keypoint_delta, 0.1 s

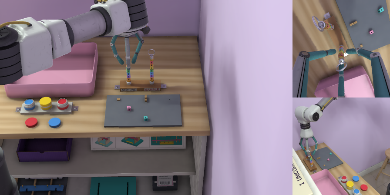R -91 1113 1469, 0 100 1, -82 0 -58, 34, tips 0 -24 199, 20 11 199, -20 12 199. Base. Camera 1231, -1 66 75, 100 2 0

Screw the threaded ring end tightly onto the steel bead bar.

R500454500503499500495499496t500500500i501501500m500500500 B500500500
